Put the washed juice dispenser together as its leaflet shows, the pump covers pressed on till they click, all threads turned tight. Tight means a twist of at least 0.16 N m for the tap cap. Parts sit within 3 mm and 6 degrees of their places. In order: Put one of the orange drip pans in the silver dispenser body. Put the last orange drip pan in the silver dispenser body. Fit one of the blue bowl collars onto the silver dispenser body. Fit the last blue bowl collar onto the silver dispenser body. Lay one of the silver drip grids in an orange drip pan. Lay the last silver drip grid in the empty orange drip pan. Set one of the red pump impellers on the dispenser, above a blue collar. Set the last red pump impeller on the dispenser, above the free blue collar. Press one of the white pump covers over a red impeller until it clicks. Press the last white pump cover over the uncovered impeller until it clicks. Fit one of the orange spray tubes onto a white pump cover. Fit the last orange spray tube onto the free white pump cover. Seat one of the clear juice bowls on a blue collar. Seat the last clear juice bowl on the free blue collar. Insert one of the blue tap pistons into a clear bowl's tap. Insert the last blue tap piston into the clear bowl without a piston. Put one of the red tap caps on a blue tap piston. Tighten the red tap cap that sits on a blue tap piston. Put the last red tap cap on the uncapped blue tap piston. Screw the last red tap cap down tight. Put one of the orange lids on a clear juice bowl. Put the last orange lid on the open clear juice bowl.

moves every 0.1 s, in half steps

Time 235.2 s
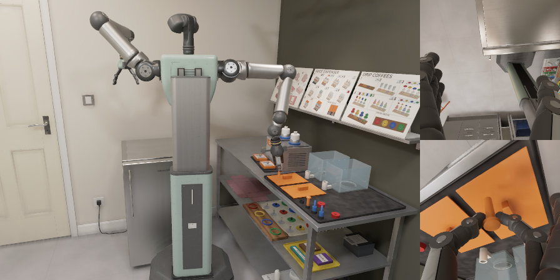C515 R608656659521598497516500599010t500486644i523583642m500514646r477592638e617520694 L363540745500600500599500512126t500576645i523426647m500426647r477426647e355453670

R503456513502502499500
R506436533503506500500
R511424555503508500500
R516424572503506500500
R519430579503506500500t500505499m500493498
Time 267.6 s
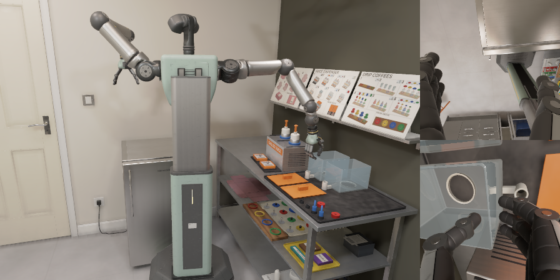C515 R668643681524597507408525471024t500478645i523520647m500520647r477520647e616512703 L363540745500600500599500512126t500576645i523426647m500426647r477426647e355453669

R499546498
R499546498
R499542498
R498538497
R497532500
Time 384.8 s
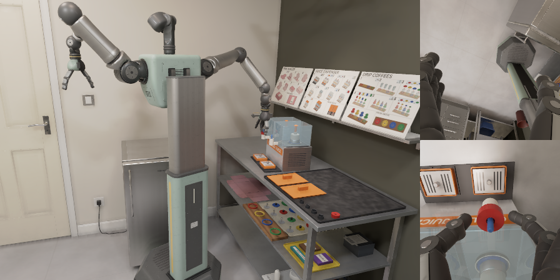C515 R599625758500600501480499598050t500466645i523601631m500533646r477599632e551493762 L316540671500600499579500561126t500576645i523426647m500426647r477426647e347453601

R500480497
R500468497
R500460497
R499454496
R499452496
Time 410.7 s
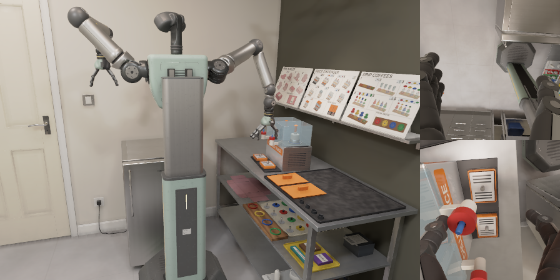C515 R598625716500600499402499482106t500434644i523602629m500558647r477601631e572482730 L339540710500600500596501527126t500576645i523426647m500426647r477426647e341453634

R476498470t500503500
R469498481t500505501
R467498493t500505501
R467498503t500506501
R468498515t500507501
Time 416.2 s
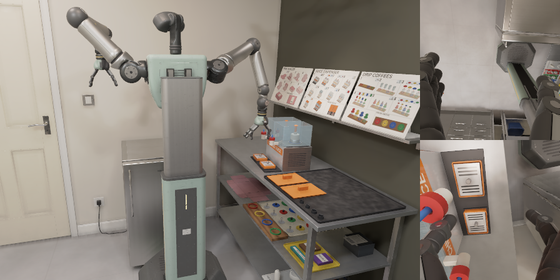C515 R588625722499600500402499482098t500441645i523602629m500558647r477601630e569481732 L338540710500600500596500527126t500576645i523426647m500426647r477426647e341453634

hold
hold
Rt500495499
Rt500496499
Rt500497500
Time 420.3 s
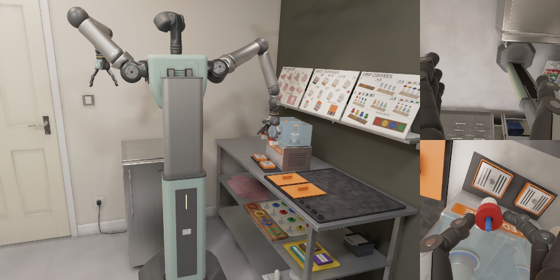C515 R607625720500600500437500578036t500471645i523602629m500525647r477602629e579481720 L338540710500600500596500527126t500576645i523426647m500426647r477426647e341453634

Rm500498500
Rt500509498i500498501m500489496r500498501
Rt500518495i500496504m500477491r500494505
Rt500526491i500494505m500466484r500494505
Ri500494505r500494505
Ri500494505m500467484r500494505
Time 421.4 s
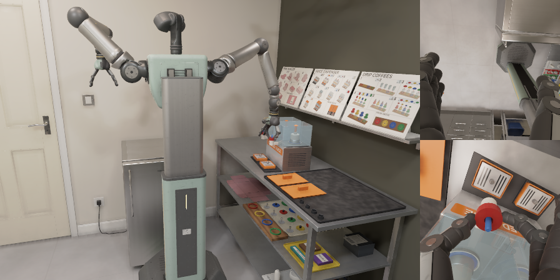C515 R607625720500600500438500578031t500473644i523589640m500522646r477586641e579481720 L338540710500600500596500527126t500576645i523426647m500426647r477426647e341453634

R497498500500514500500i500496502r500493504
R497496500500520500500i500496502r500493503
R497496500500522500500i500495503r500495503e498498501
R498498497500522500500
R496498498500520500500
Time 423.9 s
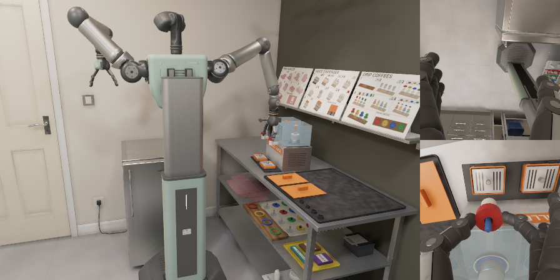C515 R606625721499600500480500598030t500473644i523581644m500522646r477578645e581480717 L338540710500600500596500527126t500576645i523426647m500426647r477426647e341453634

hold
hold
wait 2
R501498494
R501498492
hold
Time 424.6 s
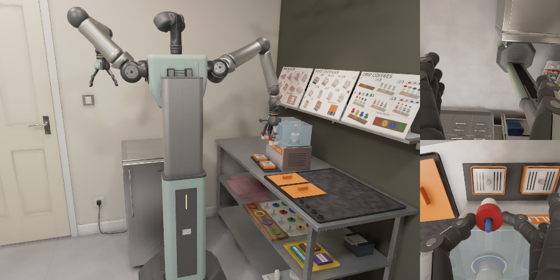C515 R606625721499600500476500597030t500474644i523581644m500522646r477578645e581480717 L338540710500600500596500527126t500576645i523426647m500426647r477426647e341453634

hold
R501498494
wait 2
Rt500518494m500474489
Rt500506499m500491498
Rt500499500m500500501
Rm500501500
Rt500499500
Rt500499500m500500499
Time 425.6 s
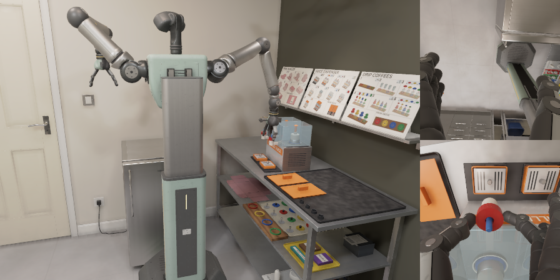C515 R606625720499600500477500597035t500472645i523581644m500525647r477578645e581480717 L338540710500600500596500527126t500576645i523426647m500426647r477426647e341453634

Rt500497500m500501499
Rt500492500i500507496m500507500r500508496
Ri500512493m500509500r500514492
Rt500495500i500515490r500517489
Rt500498500i500513490m500504500r500516489
Ri500509493m500501500r500512491
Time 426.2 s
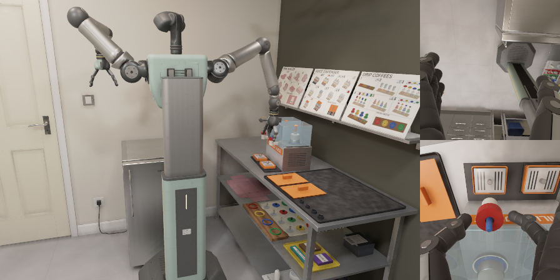C515 R606625720499600500477500597050t500465645i523594637m500533646r477591638e581480716 L338540710500600500596500527126t500576645i523426647m500426647r477426647e341453634

Ri500508494r500508494
Rr500504496
Ri500504496r500502498
Rr500501499
hold
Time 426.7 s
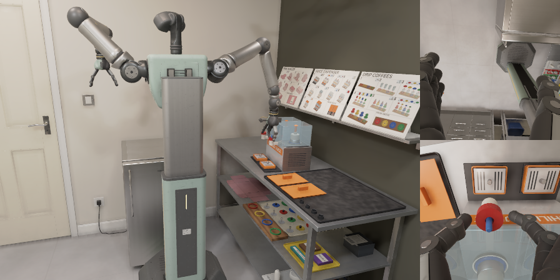C515 R606625720499600500477500597050t500465645i523602630m500533646r477602629e581480717 L338540710500600500596500527126t500576645i523426647m500426647r477426647e341453634

R500496497i500501499
R500484497
R499470498
R498462497
R499458498
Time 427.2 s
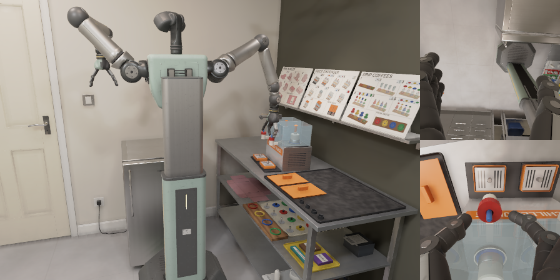C515 R606620720499600500477500597050t500465645i523602629m500533646r477602629e578476716 L338540710500600500596500527126t500576645i523426647m500426647r477426647e341453634

R499460498
R498468497e481476505
R499480498
R500492497
hold
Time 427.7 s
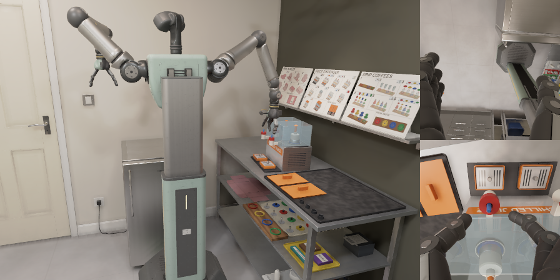C515 R606613720499600500477500597050t500465645i523602629m500533646r477602629e575471717 L338540710500600500596500527126t500576645i523426647m500426647r477426647e341453634

hold
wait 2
Rt500498501i500499501m500502501r500499501
Rt500488504i500493506m500512503r500492506
Rt500477504i500482512m500523503r500482512
Rt500467501i500475515m500535500r500476515
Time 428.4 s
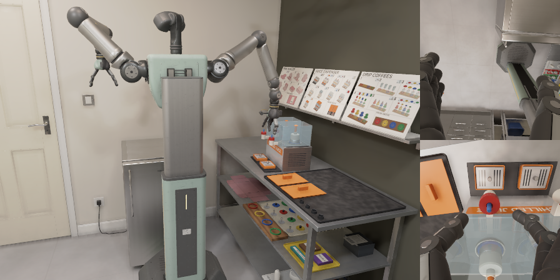C515 R606613720499600500477500597069t500457648i523596634m500543649r477596635e575471717 L338540710500600500596500527126t500576645i523426647m500426647r477426647e341453634

Rt500469498i500478512m500527498r500478512
Rt500479497i500486507m500518497r500486507
Rt500487497m500509498
Rt500493498
hold
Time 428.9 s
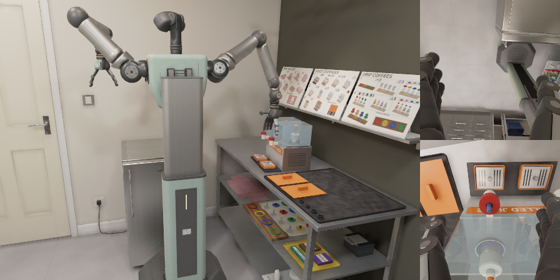C515 R606613720499600500477500597126t500426646i523574646m500573647r477574646e575471717 L338540710500600500596500527126t500576645i523426647m500426647r477426647e341453634

R491504492t500502499i500495500m500496500r500496500
R478512482t500507499i500492500m500492499r500492500
R463524466500498497500t500510499i500490500m500489499r500490500
R447536450502496493500t500510499i500490500m500490499r500489500
R443548435504496489500t500509500i500489500m500490500r500489500
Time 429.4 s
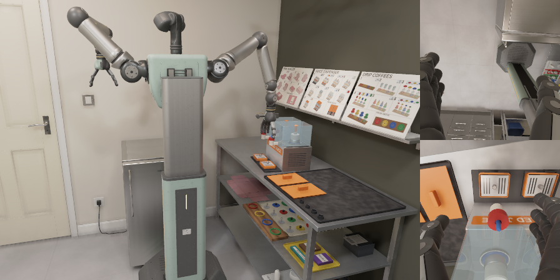C515 R601617715501600500476500597114t500433645i523565647m500564646r477565647e576473716 L338540710500600500596500527126t500576645i523426647m500426647r477426647e341453634

R453556428506496488500t500508500i500489500m500489500r500489500e532550498
R473562424504496486500t500507500i500488500m500488500r500489500
R500564423503496488500t500506500i500488500m500488500r500489500
R526562426503496488500t500507500i500488500m500488500r500488500
R551558432504496489500t500508499i500488500m500488500r500488500
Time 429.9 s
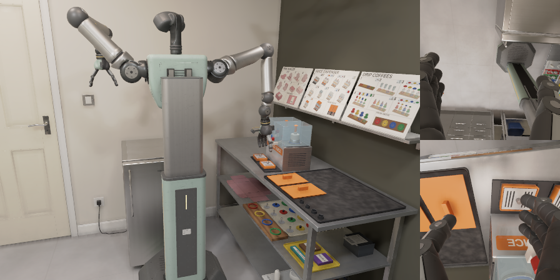C515 R595635694513599504472500596085t500444645i523547647m500546646r477547647e588491712 L338540710500600500596500527126t500576645i523426647m500426647r477426647e341453634

R566554438504498492500t500509499i500488500m500488500r500488500
R572550443t500510500i500488500m500488500r500488500
R572550443t500510500i500488500m500488500r500488500
R569552442499500498500t500510500i500488500m500488500r500488500
R559556443t500510500i500490500m500490500r500489500
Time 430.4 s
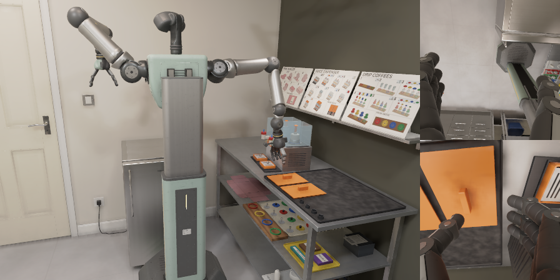C515 R614650678517598505471500596056t500456645i523530647m500529646r477530647e595510704 L338540710500600500596500527126t500576645i523426647m500426647r477426647e341453634

R546554448t500510500i500495500m500495500r500495500
R531546452t500511500i500496500m500497500r500496500
R515536465t500512500i500498500
R504520479t500509500i500499500m500501500r500499500
R499508493t500505499i500496499m500496499r500496499
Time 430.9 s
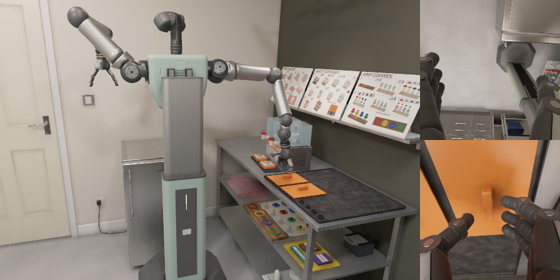C515 R622662668517598505471500596036t500470645i523523647m500524646r477524647e597524697 L338540710500600500596500527126t500576645i523426647m500426647r477426647e341453634

R499500498t500501500i500499500m500499500r500499500
Rt500503500i500500501
Rt500505499i500499500m500499500r500499500
Rt500513496i500494498m500495498r500494498
Rt500502500i500501499m500501500r500501500
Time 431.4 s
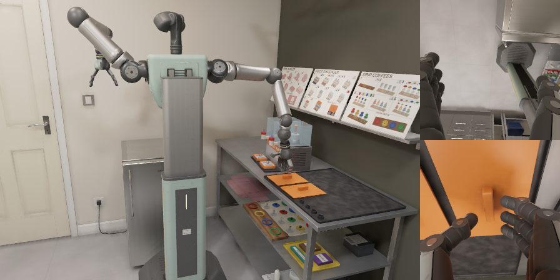C515 R622662668517598505471500596028t500476644i523521646m500521646r477521646e597524696 L338540710500600500596500527126t500576645i523426647m500426647r477426647e341453634

Ri500502500m500502501
hold
Rt500498501
hold
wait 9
R500508497
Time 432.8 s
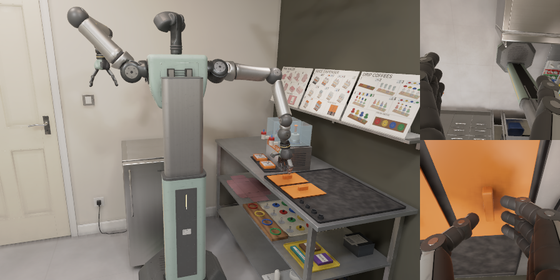C515 R622662668517598505471500596030t500476645i523522646m500523647r477523646e597524696 L338540710500600500596500527126t500576645i523426647m500426647r477426647e341453635

R503520498
R504528499
R506530501
R503526500
R502518499
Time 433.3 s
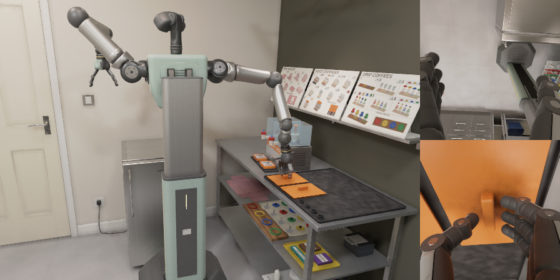C515 R623669668517598505471500596030t500476645i523523646m500523647r477523646e597530694 L338540710500600500596500527126t500576645i523426647m500426647r477426647e341453634

R500508497
hold
hold
Rt500501500i500499500m500498500r500499500
Rt500504500i500496500m500495500r500495500
hold
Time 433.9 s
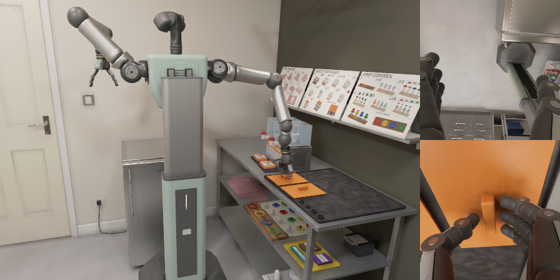C515 R623670668517598505471500596026t500477645i523521646m500521647r477521646e597531693 L338540710500600500596500527126t500576645i523426647m500426647r477426647e341453634

Rt500504500i500496500m500495500
Rt500504500i500496500m500495500r500495500
Rt500504500i500496500m500495500r500496500
Rt500504500i500496500m500495500r500495500
Rt500504500i500496500m500495500r500495500
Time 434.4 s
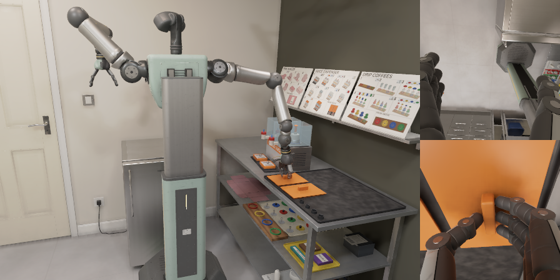C515 R623670668517598505471500596014t500482645i523515646m500514647r477514647e597531693 L338540710500600500596500527126t500576645i523426647m500426647r477426647e341453635

Rt500504500i500496500m500499499r500495500
Rt500499500i500496500m500500499r500501500
Rt500501500i500501500m500498499r500499500
Rt500511496i500496498m500492498r500494498
Rt500522490i500490496m500487496r500488495
Rt500529484i500485494m500484493r500484493
Rm500484493
Rt500527485m500484493
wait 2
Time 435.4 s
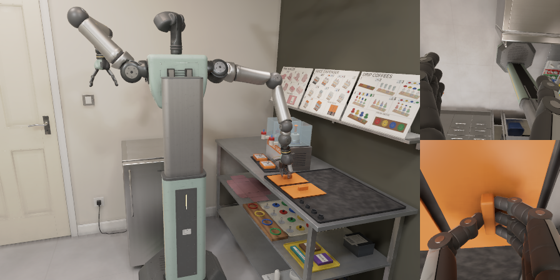C515 R623670668517598505471500596010t500485644i523512646m500512646r477512646e597531693 L338540710500600500596500527126t500576645i523426647m500426647r477426647e341453635

R496484498
R490466497
R472446494
R450432491
R439422494500502500500
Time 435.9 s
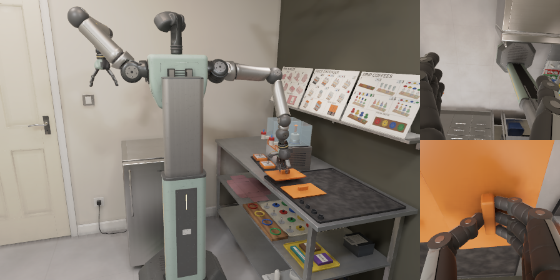C515 R618660667517598505471500596010t500485644i523513646m500512646r477512646e597522698 L338540710500600500596501527126t500576645i523426647m500426647r477426647e341453635

R436414500
R438412508501504502500
R440414517501506502500
R444412526
R450416537500504500500
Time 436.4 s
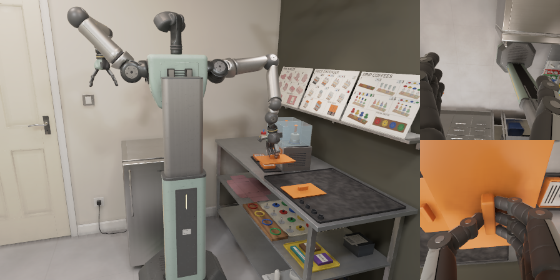C515 R602639670517598505474500597010t500485644i523513646m500512646r477512646e592502708 L338540710500600500596501527126t500576645i523426647m500426647r477426647e341453635

R456418548500506500500
R461420557501506502500
R467420565501504502500e435412549
R472426568500504500500e425414550
R476430573500504500500e415416544
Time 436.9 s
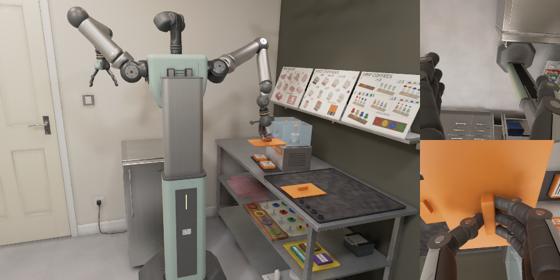C515 R592617685518598504478500598010t500485644i523513646m500512646r477512646e577478721 L338540710500600500596501527126t500576645i523426647m500426647r477426647e341453635

R483434575501504502500e409422536
R487448561501504502500
R490460546
R494466538500502500500e451460506
R494468538e475440456
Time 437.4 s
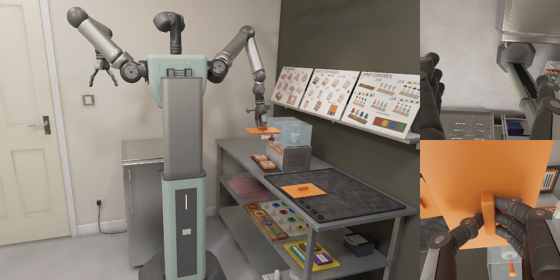C515 R587601704518598504482499598010t500485644i523513646m500512646r477512646e557462727 L338540710500600500596500527126t500576645i523426647m500426647r477426647e341453634

R496472537e512430393
R499474531e531444371
R502474529e529466388
R504476530500502500500e521482417
R502476534t500526487m500483493e516492439
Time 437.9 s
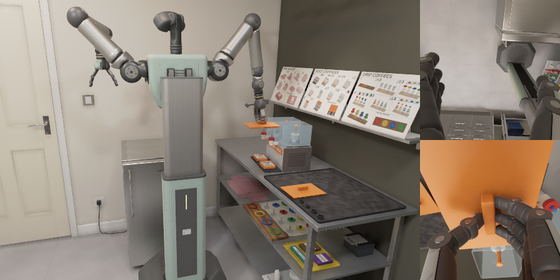C515 R587595713517598504483499599010t500485644i523513646m500512646r477512646e563449699 L338540710500600500596500527126t500576645i523426647m500426647r477426647e341453634

R508468552e511494453
R518458575e510498464
R534458585e524514469
R547464585e543532474
R562474581e559548481
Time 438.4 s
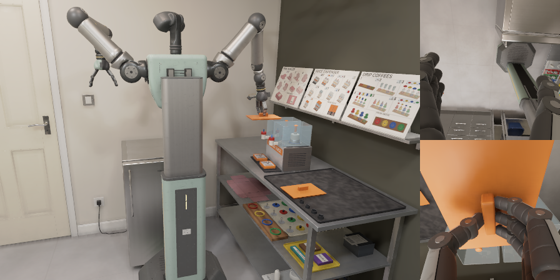C515 R594585733517598504484499599010t500485644i523513646m500512646r477512646e569451688 L338540711500600500596500527126t500576645i523426647m500426647r477426647e341453634

R572484575e558556500
R580494572e543552525
R585502565
R584506558
R588508556
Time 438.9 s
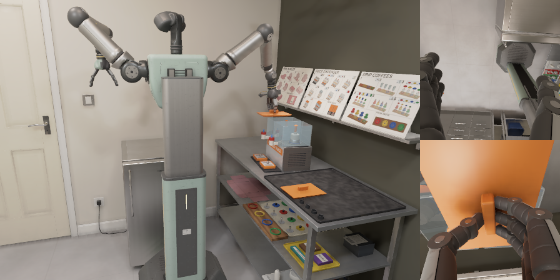C515 R616584753517599503484499599010t500485644i523513646m500512646r477512646e580465695 L338540711500600500596500527126t500576645i523426647m500426647r477426647e341453634

R583508549
R576506542
R560504531e505534542
R540502522
R519498511
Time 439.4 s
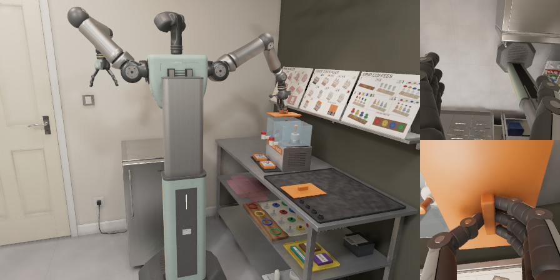C515 R634587764517599503484499599010t500485644i523513646m500512646r477512646e583476706 L339540710500600500596500527126t500576645i523426647m500426647r477426647e341453634

R504496502
Ri500485494m500482492r500485494
R498496497
hold
R499504496503500500500
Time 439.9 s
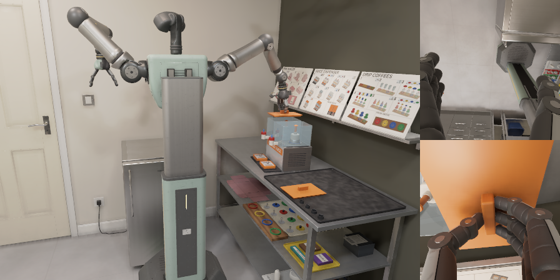C515 R635587764517598504484499599010t500485644i523513646m500512646r477512646e583476707 L338540710500600500596500527126t500576645i523426647m500426647r477426647e341453634

R501516494506500501500
R499522496
R498520494503500500500
R498510497
R498502497
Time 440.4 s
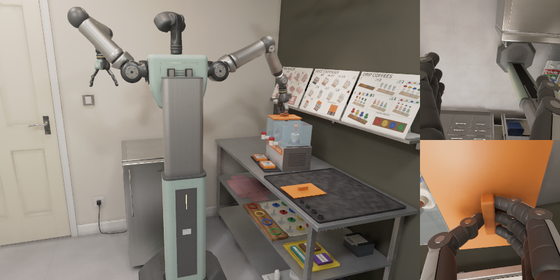C515 R635592764517598507484496599010t500485644i523513646m500512646r477512646e586479705 L338540710500600500596500527126t500576645i523426647m500426647r477426647e341453634

hold
hold
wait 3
R498502497
R498506497500502500500
R498508497
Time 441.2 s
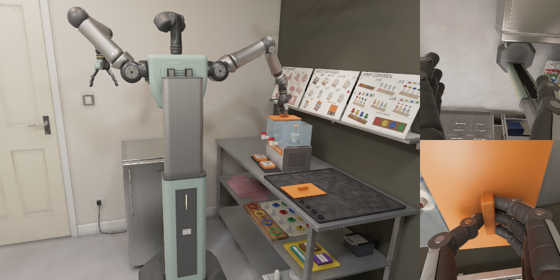C515 R635593764517598507484496599010t500485644i523512646m500512646r477512646e586480706 L338540710500600500596500527126t500576645i523426647m500426647r477426647e341453634

R500508497
R500508497
R498508497
R498506497
R498496497
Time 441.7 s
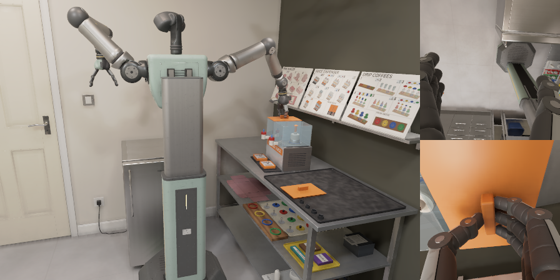C515 R636596764517598507484496599010t500485644i523512646m500512646r477512646e587482706 L338540710500600500596500527126t500576645i523426647m500426647r477426647e341453634

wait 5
Rt500521490i500489495m500485493r500488495
R498498497t500508497i500496499m500494498r500495499
Rt500499500i500501500m500501500r500501500
hold
Ri500501500m500501500
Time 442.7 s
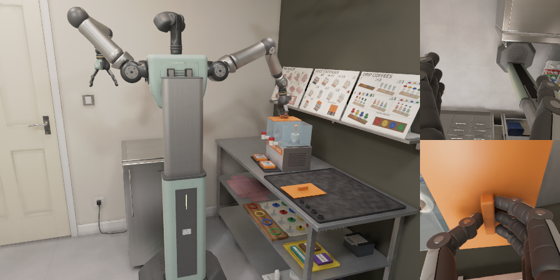C515 R635595764517598507484496599014t500483645i523514646m500514647r477514647e587482706 L338540710500600500596500527126t500576645i523426647m500426647r477426647e341453634

Rt500500499i500501500m500501500r500501500
Rt500498500i500502500m500502500r500503500
Rt500493500i500507500m500508500r500508500
Rt500490500i500508500m500508500r500509500
Rt500493500r500506500
Rt500497500
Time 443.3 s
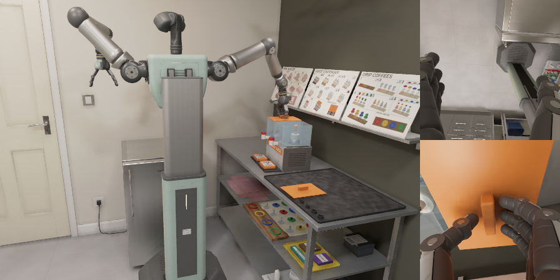C515 R635596764517598507484496599029t500475645i523522647m500522647r477522647e587482706 L338540710500600500596500527126t500576645i523426647m500426647r477426647e341453634

hold
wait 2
R499482496
R498468497
R488460492
R478458482498500501500
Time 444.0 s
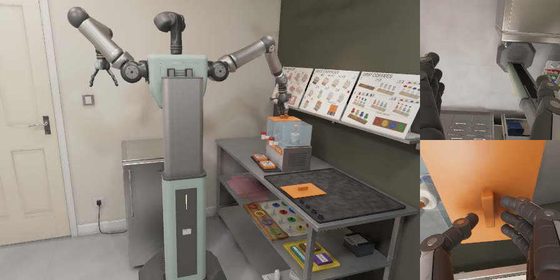C515 R635590764517598507484496599030t500475645i523523647m500523647r477523647e585478704 L338540710500600500596501527126t500576645i523426647m500426647r477426647e341453634

R455464462498498501500
R432472444500498503500
R424482430498498504500e482450445
R427492420498498504500e480454449
R433506415498496504500
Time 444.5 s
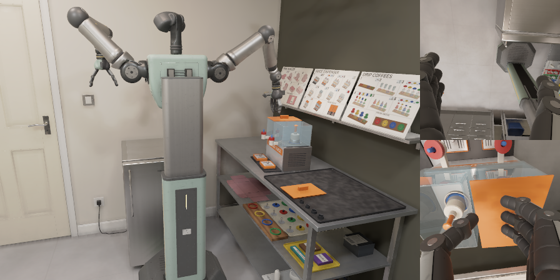C515 R618585749515599506483497598030t500475645i523523647m500523647r477523647e581465691 L338540710500600500596500527126t500576645i523426647m500426647r477426647e341453634

R443520415498496504500
R452532410498498504500
R460540411498498504500
R469546412498496504500
R476552412498498504500
